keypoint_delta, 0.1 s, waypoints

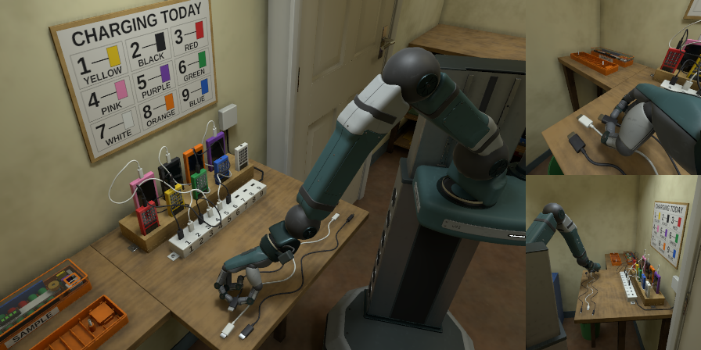R -62 726 521, -17 82 -54, -95 0 30, 4, tips 18 32 107, 18 57 110, 6 45 63. Base. Camera 749, 0 59 81, 100 0 0

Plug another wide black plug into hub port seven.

R499485500497507511505505506t500503498i502492496m500500500 B500500500
